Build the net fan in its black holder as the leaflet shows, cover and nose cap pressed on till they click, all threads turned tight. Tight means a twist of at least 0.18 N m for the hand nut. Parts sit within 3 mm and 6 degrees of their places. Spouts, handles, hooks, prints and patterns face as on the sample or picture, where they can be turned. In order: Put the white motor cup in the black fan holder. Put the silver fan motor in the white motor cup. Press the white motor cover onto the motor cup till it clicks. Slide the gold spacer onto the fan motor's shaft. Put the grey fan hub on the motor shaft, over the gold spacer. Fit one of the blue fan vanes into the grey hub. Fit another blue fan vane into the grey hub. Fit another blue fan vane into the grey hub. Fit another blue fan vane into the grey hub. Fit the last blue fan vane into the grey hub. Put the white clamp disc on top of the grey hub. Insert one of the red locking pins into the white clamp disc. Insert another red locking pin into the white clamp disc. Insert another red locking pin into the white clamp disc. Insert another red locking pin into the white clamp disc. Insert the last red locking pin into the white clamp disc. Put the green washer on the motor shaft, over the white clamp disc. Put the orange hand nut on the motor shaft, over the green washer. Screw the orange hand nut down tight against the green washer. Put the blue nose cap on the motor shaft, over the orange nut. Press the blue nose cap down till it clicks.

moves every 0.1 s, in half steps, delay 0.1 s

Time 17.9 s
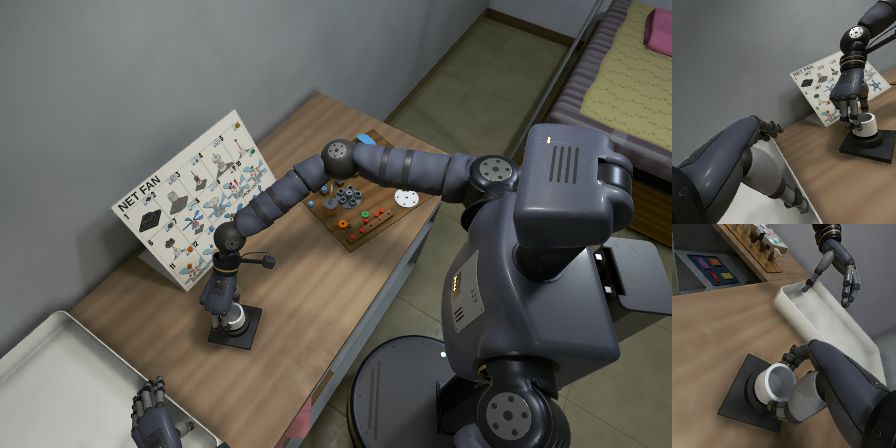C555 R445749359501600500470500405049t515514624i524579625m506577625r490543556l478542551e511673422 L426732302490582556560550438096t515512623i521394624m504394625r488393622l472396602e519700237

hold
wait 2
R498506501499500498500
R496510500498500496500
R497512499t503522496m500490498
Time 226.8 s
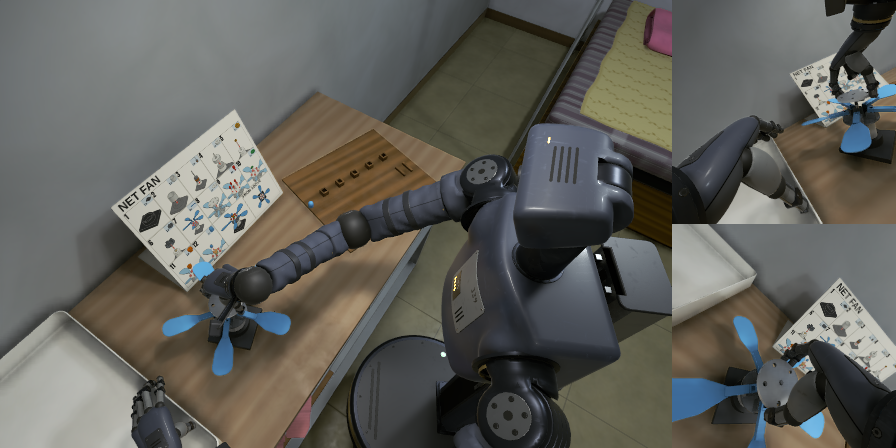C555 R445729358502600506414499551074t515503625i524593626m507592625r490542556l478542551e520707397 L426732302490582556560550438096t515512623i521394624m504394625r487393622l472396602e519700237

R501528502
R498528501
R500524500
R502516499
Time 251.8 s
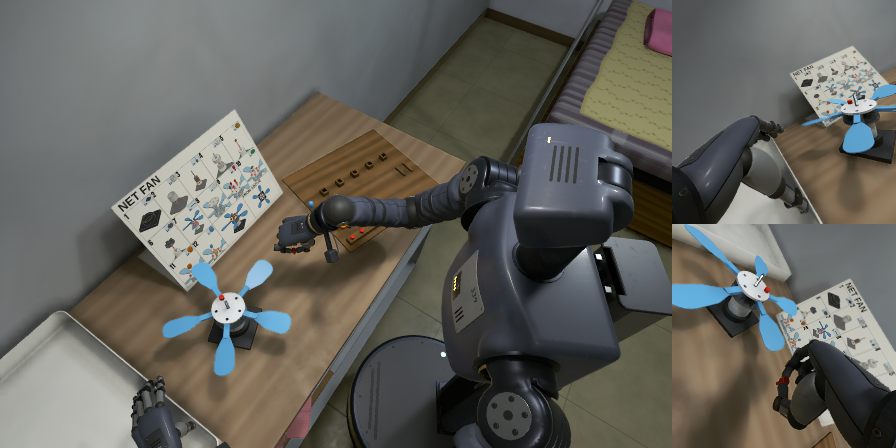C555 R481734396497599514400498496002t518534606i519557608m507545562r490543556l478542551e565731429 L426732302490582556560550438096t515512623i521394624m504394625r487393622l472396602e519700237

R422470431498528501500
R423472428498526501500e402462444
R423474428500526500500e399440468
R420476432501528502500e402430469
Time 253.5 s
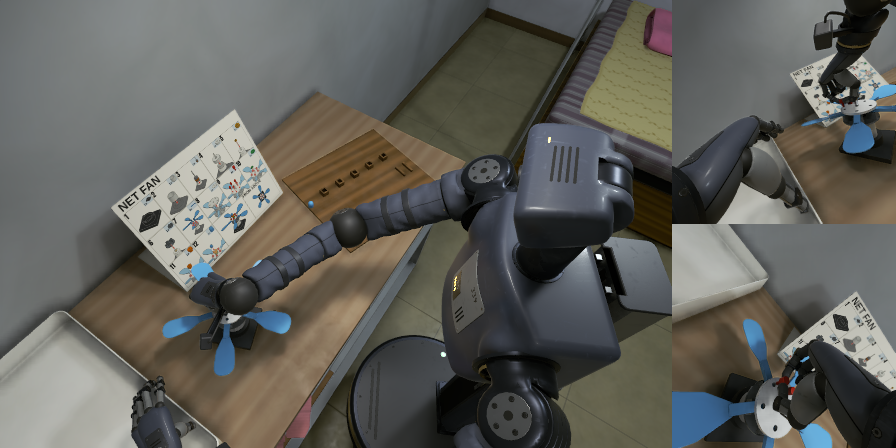C555 R438735357504599514410497543002t518534606i519557608m507545562r490543556l478542551e516702395 L426732302490582556560550438096t515512623i521394624m504394625r487393622l472396602e519700237

R502506499500500504500
R504510498502500508500
R504510500
R503508501
R498508501
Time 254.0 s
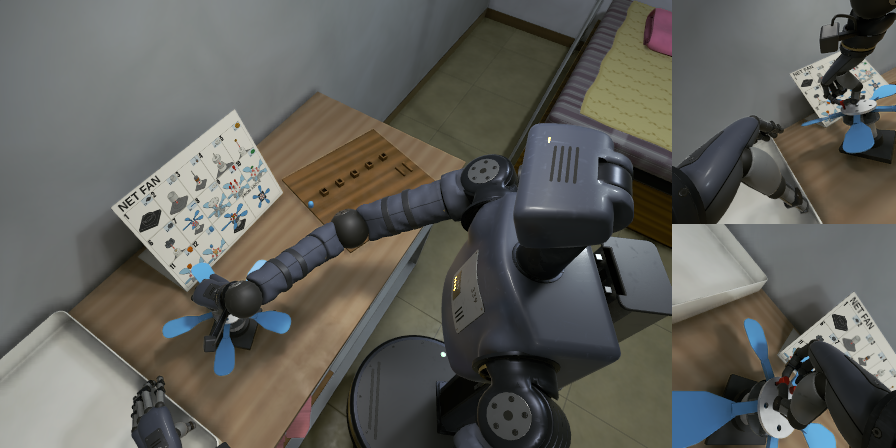C555 R438736357500599514410494543002t518534606i519557608m507545562r490543556l478542551e518704396 L426732302490582556560550438096t515512623i521394624m504394625r487393622l472396602e519700237

R498510501
R500508500
R500508500t501503500i501495497
hold
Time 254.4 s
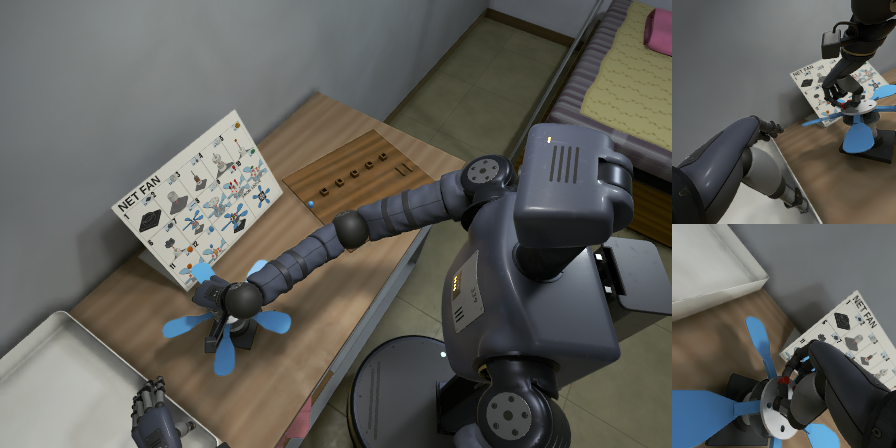C555 R438738357500599515410494543002t518534606i519557608m507545562r490543556l478542551e518704395 L426732302490582556560550438096t515512623i521394624m504394625r487393622l472396602e519700237

hold
hold
R500502500t500502499i500497499
R500504500t500500499i500500501
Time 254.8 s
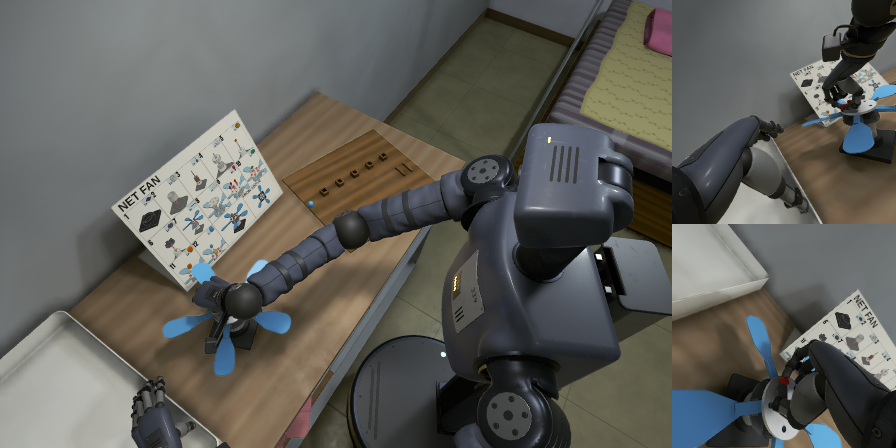C555 R438739357500599515410494543003t518533607i519557608m507545562r490543556l478542551e518704395 L426732302490582556560550438096t515512623i521394624m504394625r488393622l472396602e519700237

Rt500498500i500502500
Rt500497500i500503499
Rt500496500i500504499
Rt499496500i499506500m500499503r500499502l500499501
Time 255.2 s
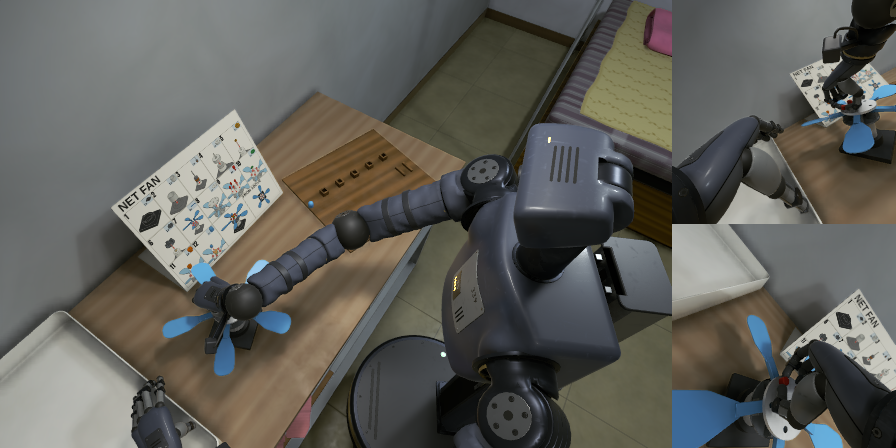C555 R438739357500599515410494543005t518532607i518558608m507545562r490543556l478542551e518704395 L426732302490582556560550438096t515512623i521394624m504394625r487393622l472396602e519700237

Ri499504500m500499506r500497503l501497503
Rr500498506l501498505
R501498502t500498500i500503500m500500506r500499504
R501484502i500502500m500500505l500500502
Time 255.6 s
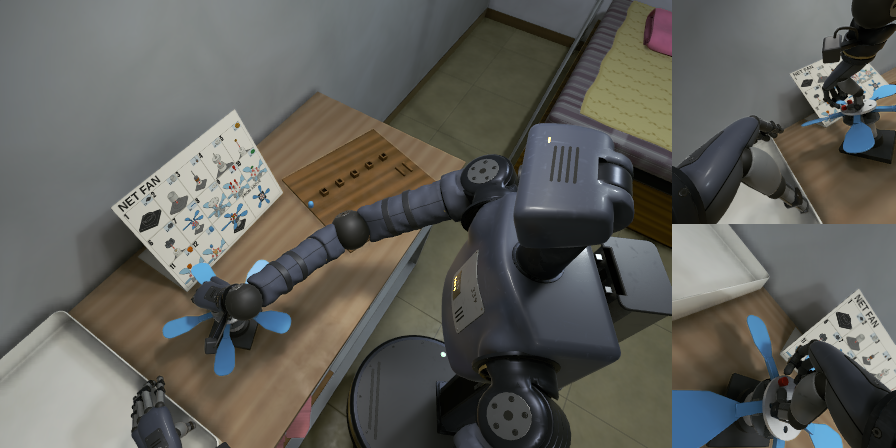C555 R438739357500599514410494543012t517528607i518564608m507544568r490540560l479539554e518704395 L426732302490582556560550438096t515512623i521394624m504394625r487393622l472396602e519700237

R503468501500498500500t500500499m500499505r500500502l500500502
R508454507500494500500t500501500
R519448515500488500500r500500502l500500502
R538456532500480500500r500500502
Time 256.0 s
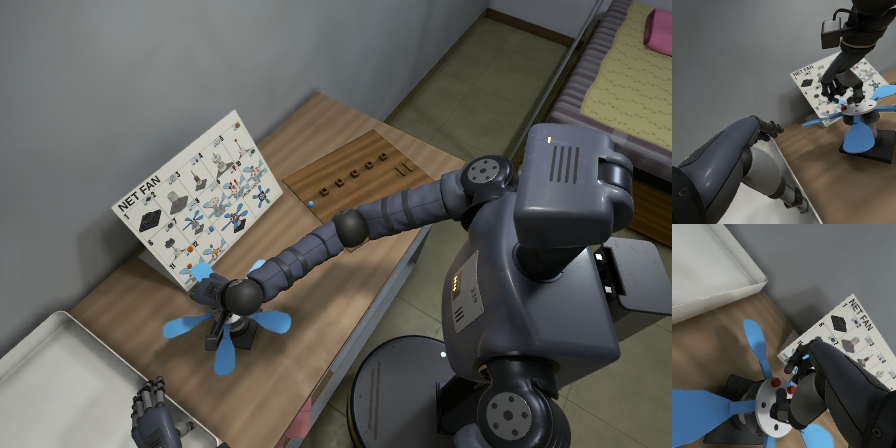C555 R439733357500599515409494541013t517527606i518566608m507543574r490540563l478539557e517703397 L426732302490582556560550438096t515512623i521394624m504394625r487393622l472396602e519700237

R557470547500470500500r500500502l500500502
R565488554499464498500r500500502
R565500554499462498500l501500501e546520598
R562508553499462498500
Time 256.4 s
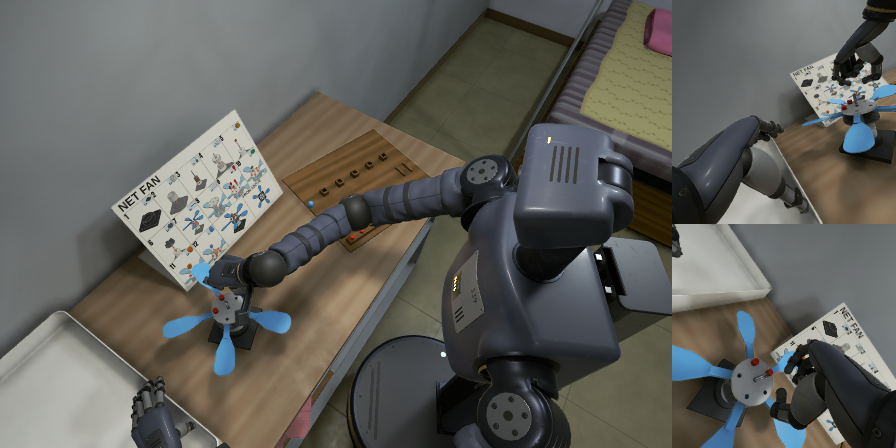C555 R449726366497599514403494522013t518527607i518566608m507543574r490540565l478539559e523707413 L426732302490582556560550438096t515512623i521394624m504394625r487393622l472396602e519700237

R563512550501462497500
R562516548501462497500
R560518549499462498500
R561520551499462498500
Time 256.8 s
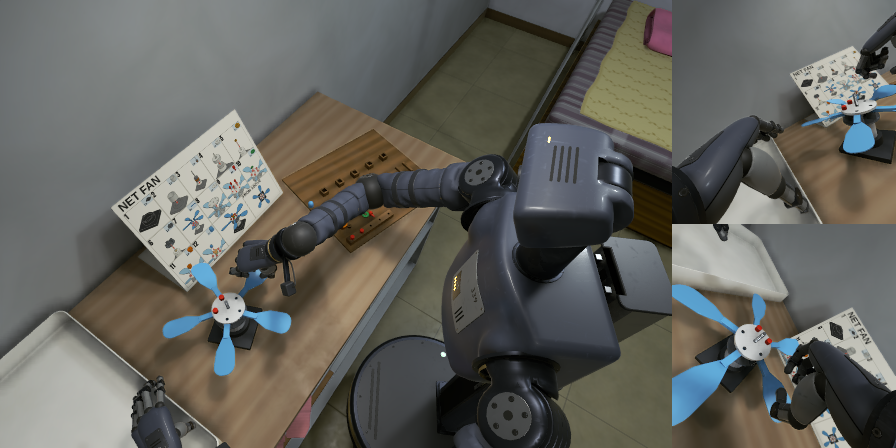C555 R462729377494599513400495494013t518527607i518566608m507543574r490540566l479539559e535710432 L426732302490582556560550438096t515512623i521394624m504394625r488393622l472396602e519700237

R561520551499462498500
R560520549500462500500
R560522549500462500500
R560522549501462497500
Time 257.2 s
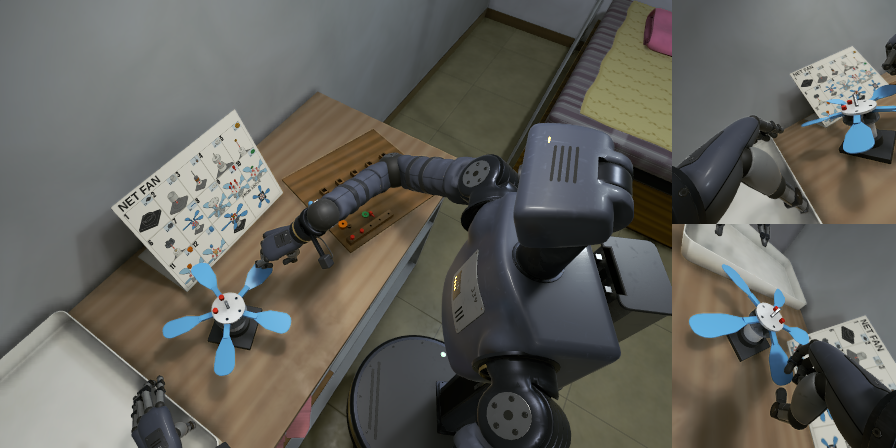C555 R473732386491599511405495470013t518527607i518566608m507543574r490540566l479539559e551708450 L426732302490582556560550438096t515512623i521394624m504394625r487393622l472396602e519700237

R560520549501464497500
R560520549499464498500
R560522549499462498500
R560522549500462500500
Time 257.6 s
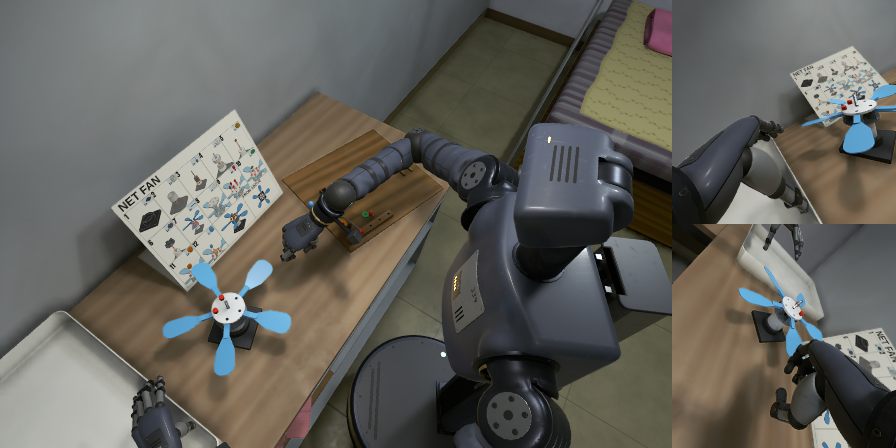C555 R486737396489599509416496445013t518527607i518566608m507543574r490540566l479539559e568698465 L426732302490582556560550438096t515512623i521394624m504394625r487393622l472396602e519700237

R560520549502462499500
R560520549501462497500
R559522550499462498500
R560522552500462500500
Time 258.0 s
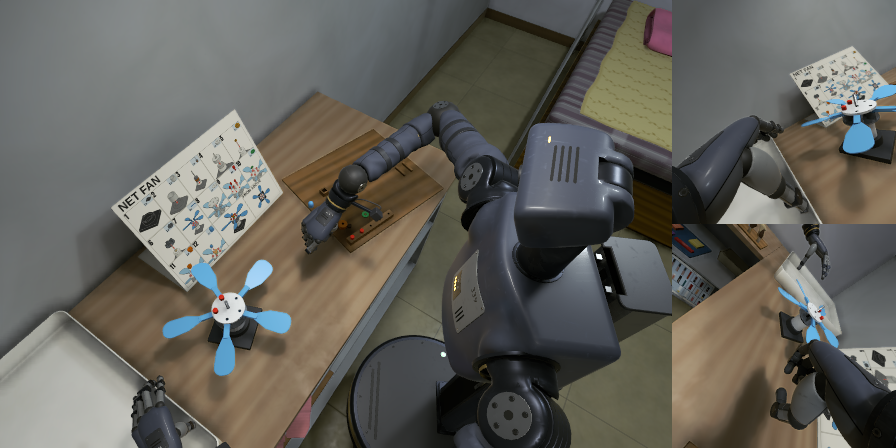C555 R501742408487599506438497422013t518527607i518566608m507543574r490540566l479539559e582682473 L426732302490582556560550438096t515512623i521394624m504394625r487393622l472396602e519700237

R560522549502462499500
R560524549502460499500
R559526548500460500500
R560528549500462500500
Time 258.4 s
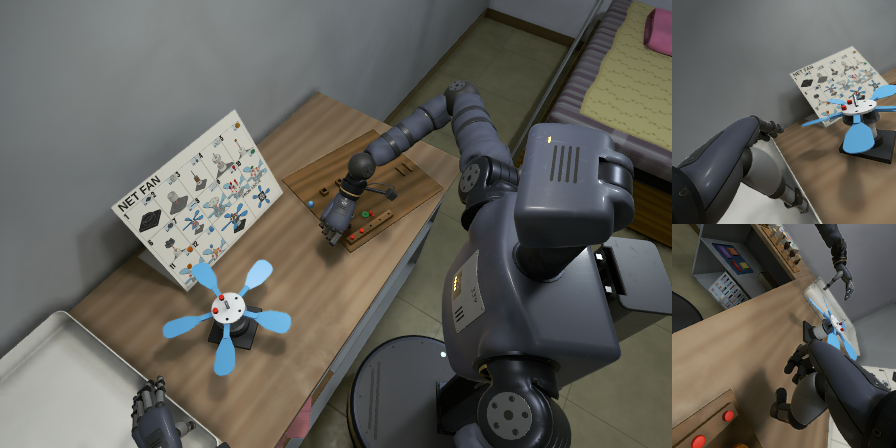C555 R513747419486599503462497408013t518527607i518566608m507543574r490540566l479539559e590668476 L426732302490582556560550438096t515512623i521394624m504394625r487393622l472396602e519700237

R560532549500462500500
R557536547500468500500
R551538541500478500500
R536538529500488500500
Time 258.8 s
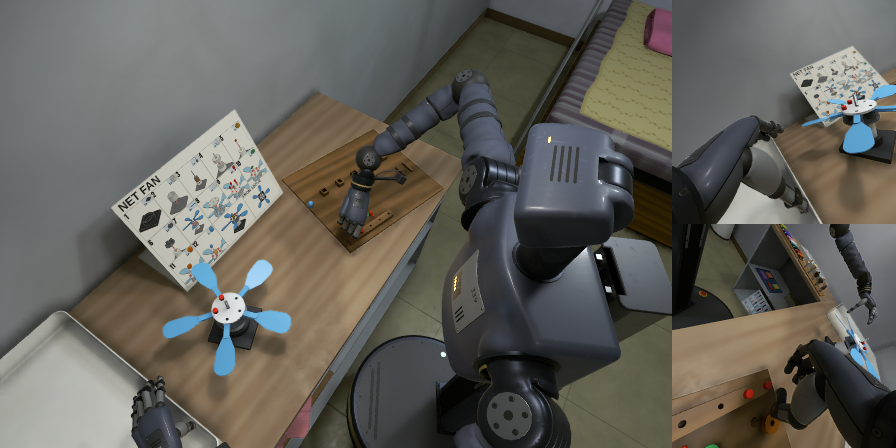C555 R526753429485599499487497401013t518527607i518566608m507543574r490540566l479539559e593661476 L426732302490582556560550438096t515512623i521394624m504394625r487393622l472396602e519700237

R520532516
R510520506
hold
R500500500502500499500
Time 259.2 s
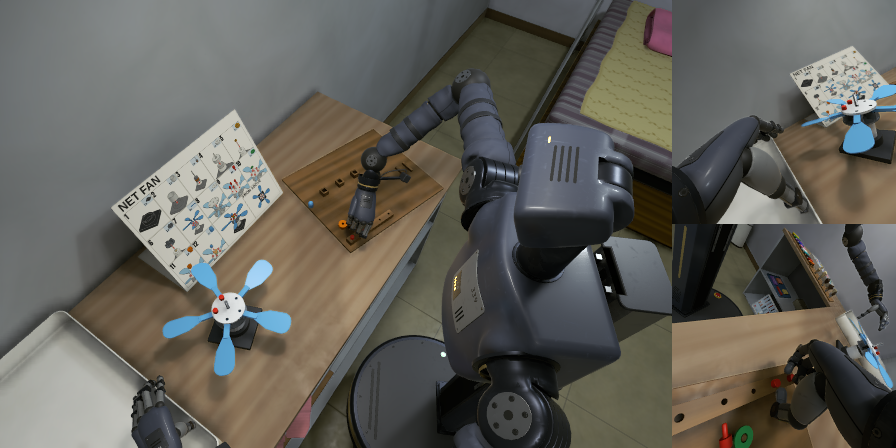C555 R531760433485599498492497400013t518527607i518566608m507543574r490540566l479539559e593661476 L426732302490582556560550438096t515512623i521394624m504394625r487393622l472396602e519700237

hold
hold
R500500500
R500502500
R500510500
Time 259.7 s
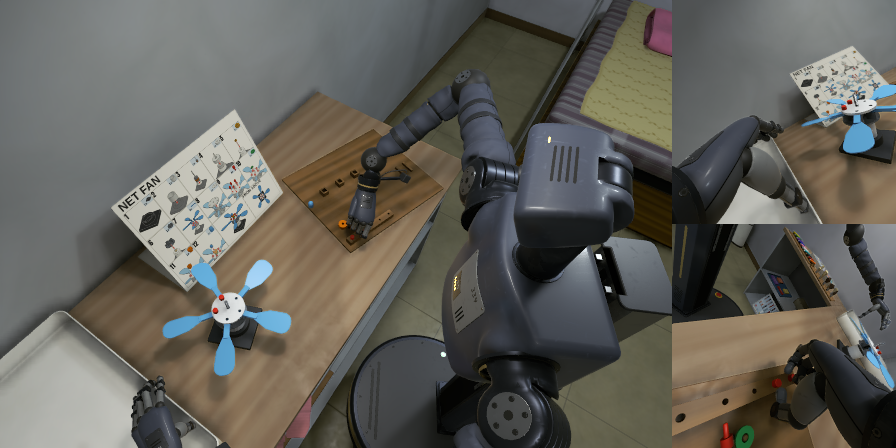C555 R531760433486599499492498400013t518527607i518566608m507543574r490540566l479539559e593661476 L426732302490582556560550438096t515512623i521394624m504394625r487393622l472396602e519700237

R500518500
R500520500
R500516500
R500510500
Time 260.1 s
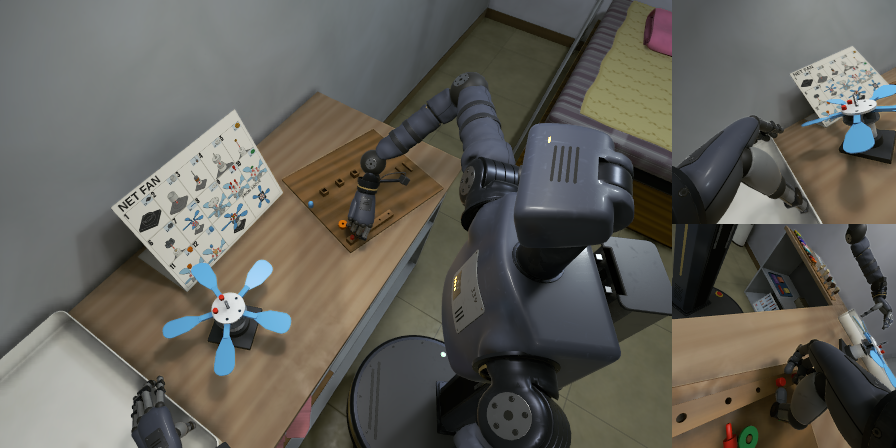C555 R531763433486599499492498400013t518527607i518566608m507543574r490540566l479539559e592664476 L426732302490582556560550438096t515512623i521394624m504394625r487393622l472396602e519700237

hold
hold
hold
Rt500505500i500495500
hold
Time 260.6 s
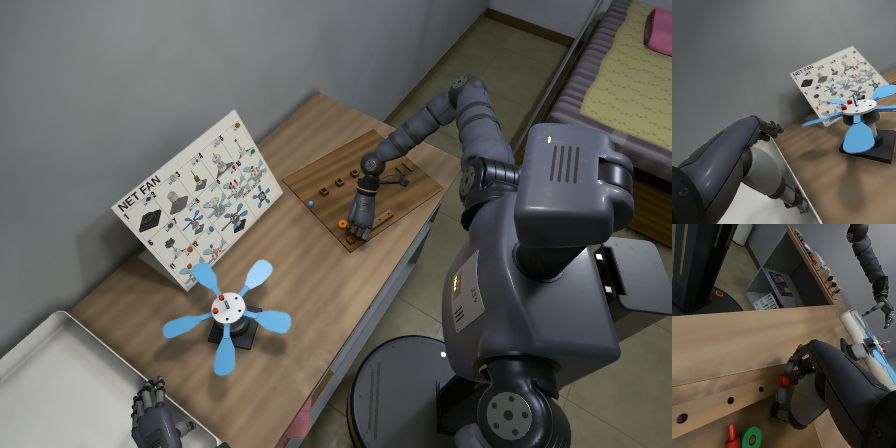C555 R531764433486599499492498400012t518527607i518566608m507543574r490540566l479539559e592665476 L426732302490582556560550438096t515512623i521394624m504394625r487393622l472396602e519700237

Ri501495500
Rt500502500i501495500
Ri501495500
Rt500502500i500495500
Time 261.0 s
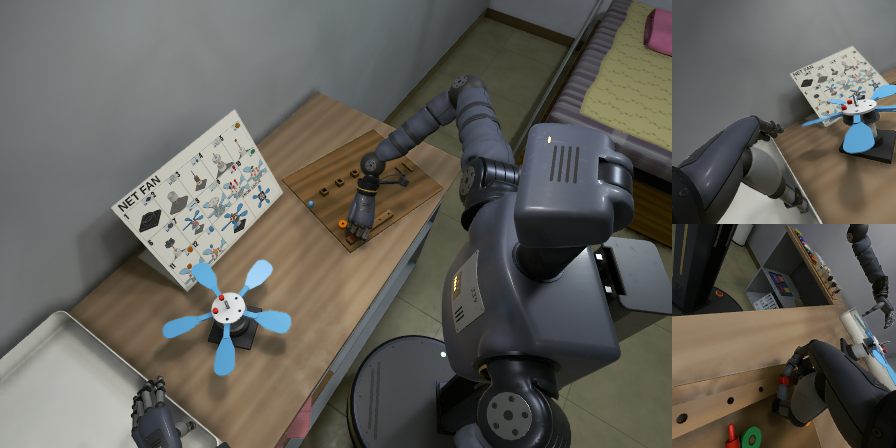C555 R531764433486599499492498400004t517533607i519559608m507543574r490540566l479539559e592665476 L426732302490582556560550438096t515512623i521394624m504394625r487393622l472396602e519700237

Rt500501500i500499500
Rt500501498i500498498r500500499
Rt501504497i501496497m500500497r500500497l500500497
hold
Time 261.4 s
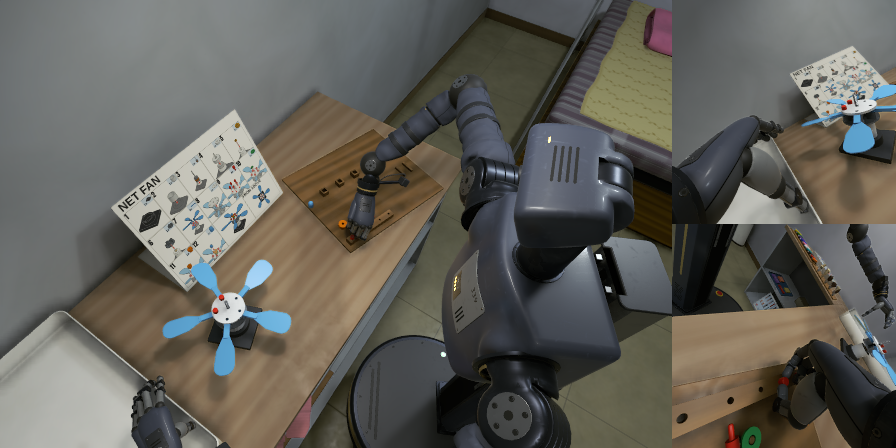C555 R531764433486599499492498400003t517533606i518557607m507543574r490540565l479539559e592665476 L426732302490582556560550438096t515512623i521394624m504394625r487393622l472396602e519700237

Ri501496499m500500497r500500497l501500497
Rm500500497r500500497l501501498
Rt500503499m500500497r500500497l501501498
Ri501495498m500500497r500500497l500500498
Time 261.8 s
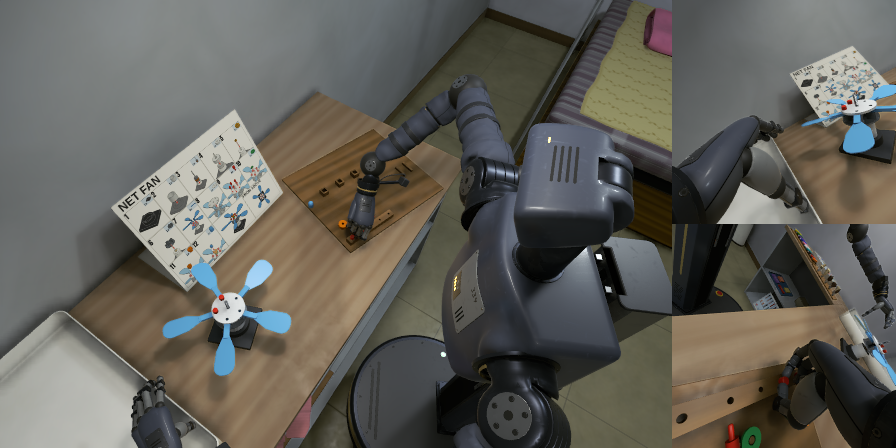C555 R531764433486599499492498400001t518534606i519557608m507543569r490540561l479540555e592665476 L426732302490582556560550438096t515512623i521394624m504394625r487393622l472396602e519700237

Rm500500497r500500497l500500498
R500490500
R500472500m500500497r500501498l500501498
R492456493
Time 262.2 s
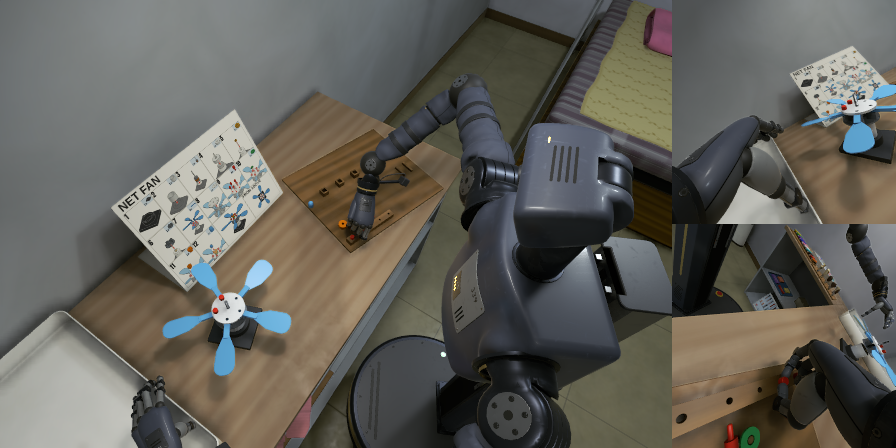C555 R531763433486599499492498400001t518534606i519557608m507543566r490540558l479540553e592664476 L426732302490582556560550438096t515512623i521394624m504394625r487393622l472396602e519700237

R480450479500502500500
R461450462500504500500i500495497m500501498r499501499l500501499
R442454447500506500500
R428458434500510500500
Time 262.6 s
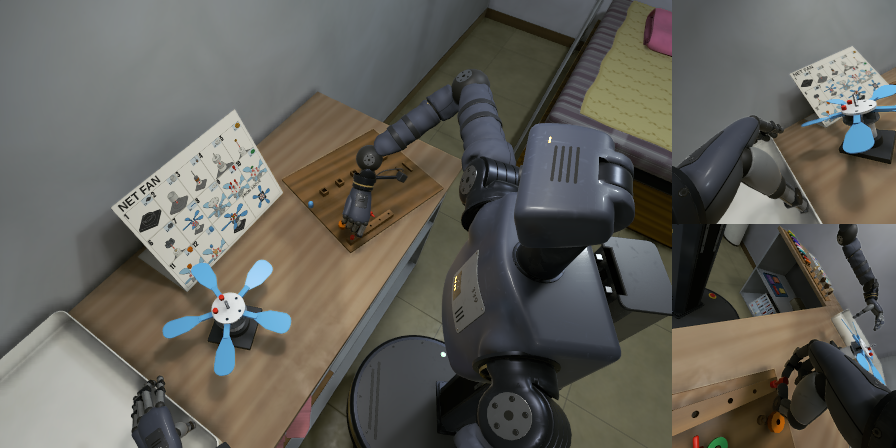C555 R525753428486599499490498401002t518534606i519557608m507544563r490541557l478541551e593661476 L426732302490582556560550438096t515512623i521394624m504394625r487393622l472396602e519700237

R422464426500512500500m500501500r500501499
R420468423498512501500e447584485
R420470423498512501500e432578480
R418472424500512500500
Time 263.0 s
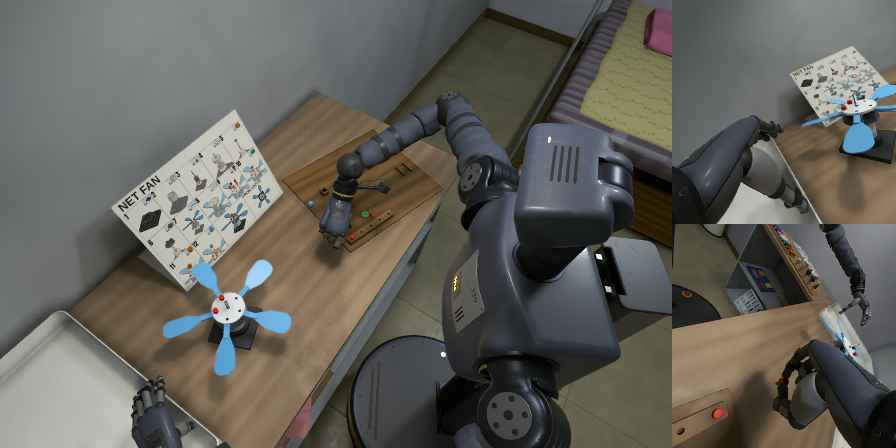C555 R511746414486599500483498401002t518534606i518557608m507545563r490542556l478542551e585677475 L426732302490582556560550437096t515512623i521394624m504394625r488393622l472396602e519700237

R418474424500512500500
R420474423500512500500
R420474423500512500500
R420472423500512500500
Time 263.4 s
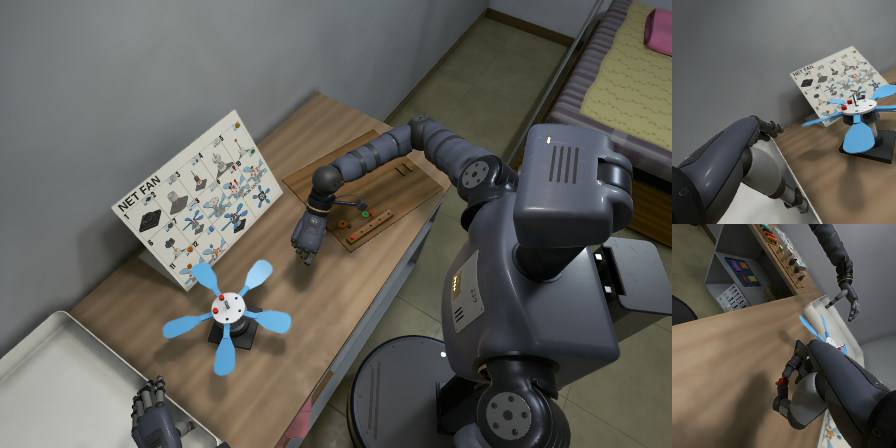C555 R493740398486599501475498403002t518534606i518557608m507545563r490542556l478542551e567691467 L426732302490582556560550438096t515512623i521394624m504394625r487393622l472396602e519700237

R420474423500512500500
R420474423498512501500
R420474423499512503500
R420474423501512502500
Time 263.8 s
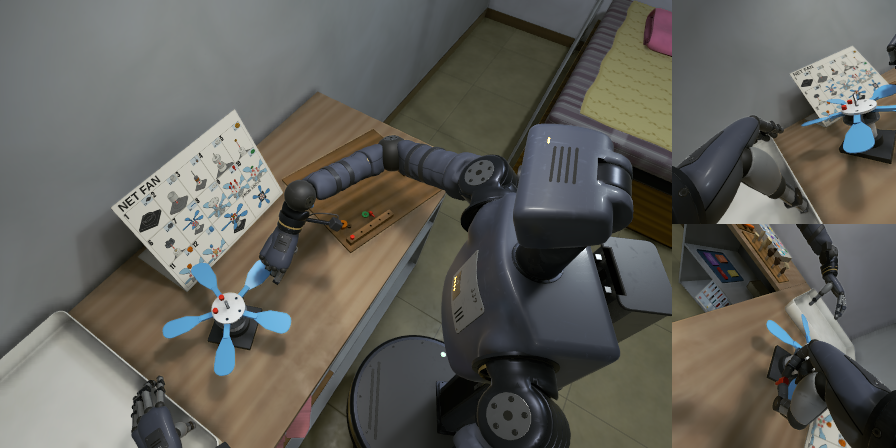C555 R474734379487599502465497406002t518534606i518557608m507545563r490542556l478542551e547699455 L426732302490582556560550438096t515512623i521394624m504394625r487393622l472396602e519700237

R420476423501512502500
R418480424500510500500
R419486425500510500500
R426494430499508503500
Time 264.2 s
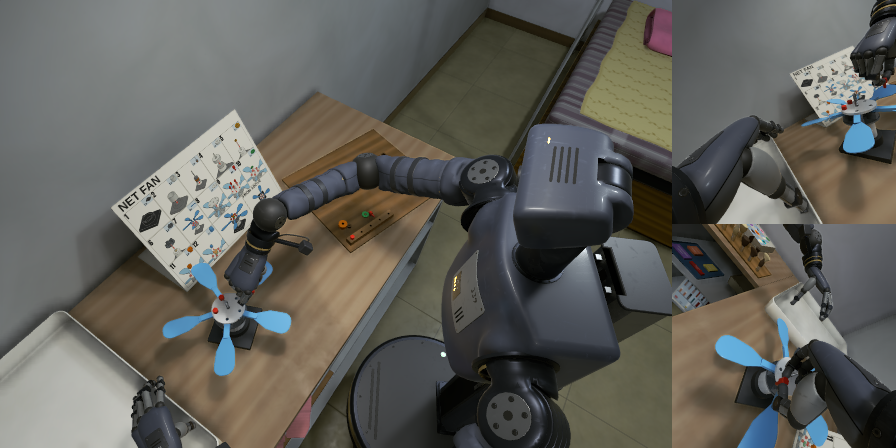C555 R457729363488599504458498409002t518534606i518557608m507545563r490542556l478542551e530699438 L426732302490582556560550438096t515512623i521394624m504394625r487393622l472396602e519700237

R437504438499506503500
R454516457
R477528478
R493530495
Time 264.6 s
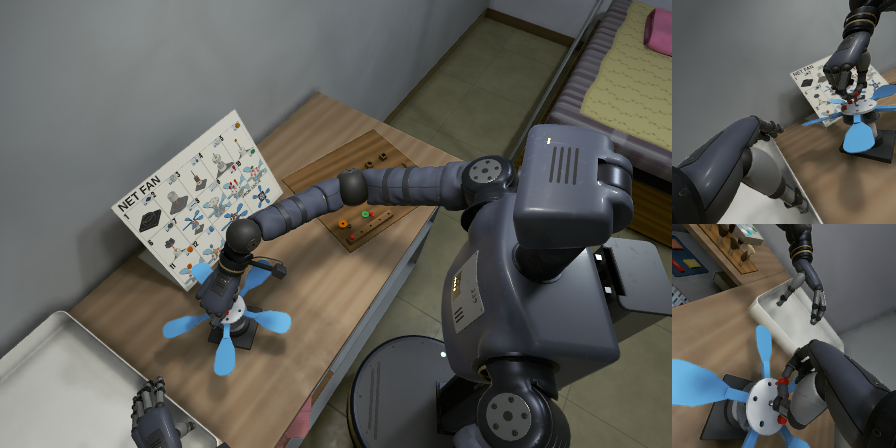C555 R445730352487599504455498411002t518534606i518557608m507545563r490542556l478542551e519697423 L426732302490582556560550438096t515512623i521394624m504394625r487393622l472396602e519700237

hold
hold
hold
hold
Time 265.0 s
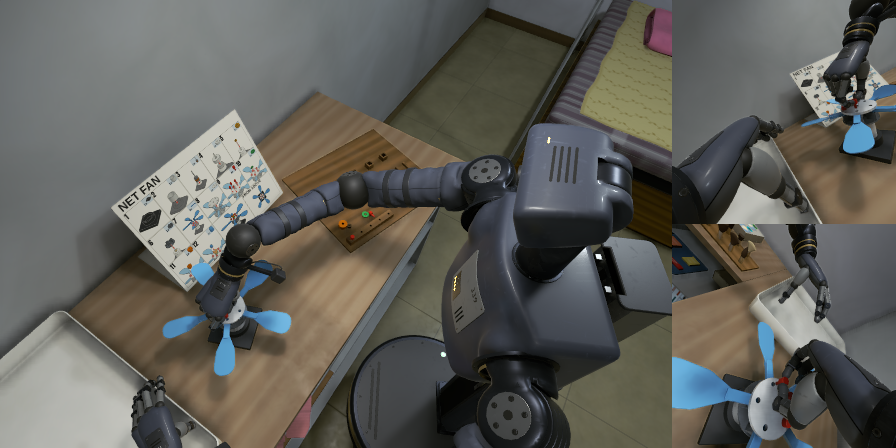C555 R444734351487599504455498411002t518534606i518557608m507545563r490542556l478542551e520699421 L426732302490582556560550437096t515512623i521394624m504394625r488393622l472396602e519700237

hold
hold
R501506502497500499500
R501512502496500500500
R501512502
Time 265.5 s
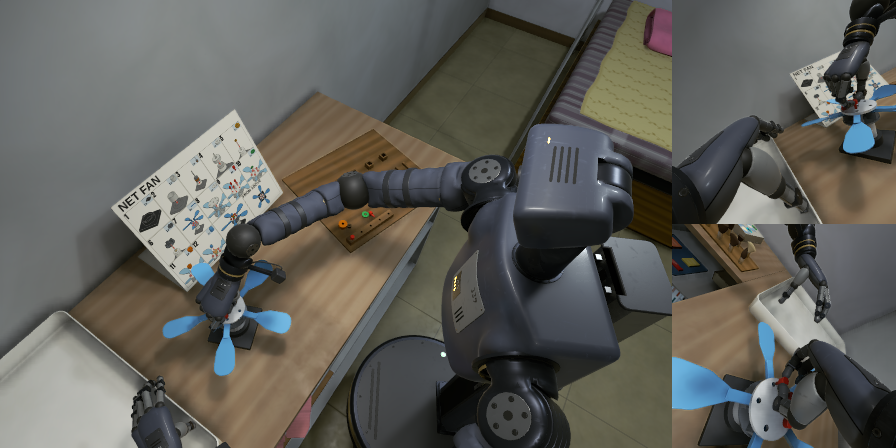C555 R444735351487599503455497411002t518534606i518557608m507545563r490542556l478542551e520699421 L426732302490582556560550438096t515512623i521394624m504394625r488393622l472396602e519700237

R500510500
R498508501
R500508500
R500508500
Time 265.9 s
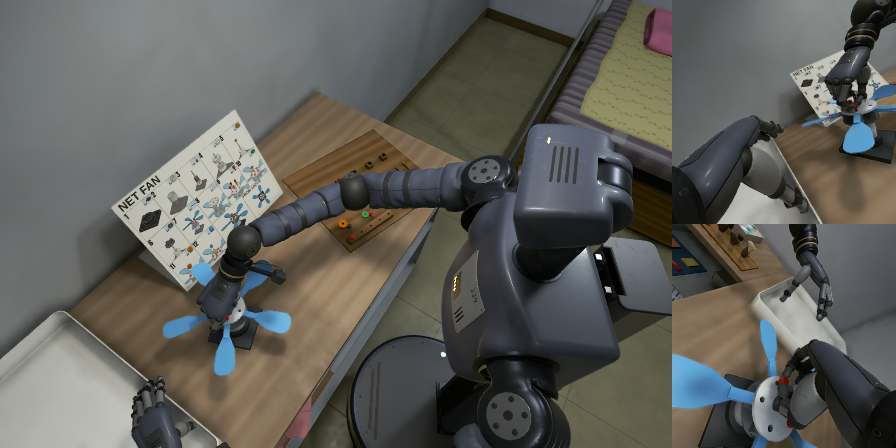C555 R444737351487599502455496411002t518534606i518557608m507545563r490542556l478542551e521700421 L426732302490582556560550438096t515512623i521394624m504394625r487393622l472396602e519700237

R500508500
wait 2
R500500500
hold
Rt499502499i501496497
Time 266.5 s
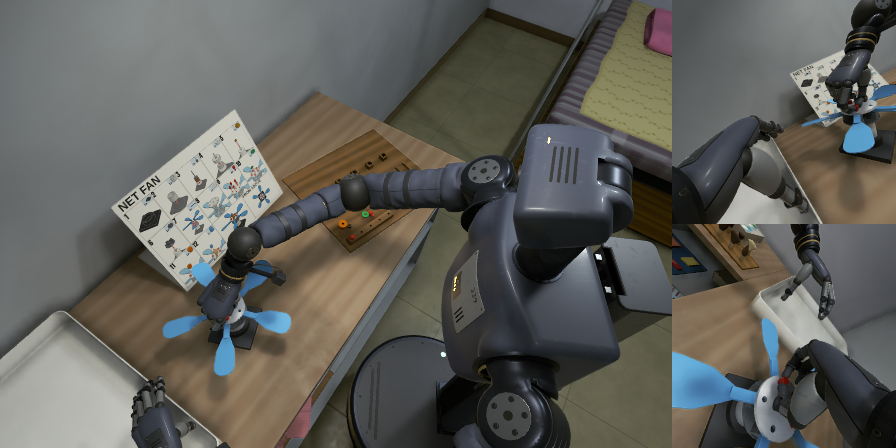C555 R444738351487599502455496411002t518534606i518557608m507545563r490542556l478542551e521701421 L426732302490582556560550438096t515512623i521394624m504394625r488393622l472396602e519700237

R500504500t500501500i500499499
R500508500t500499500i500501500
Rt501498500i500502500
Rt500496500i499503500
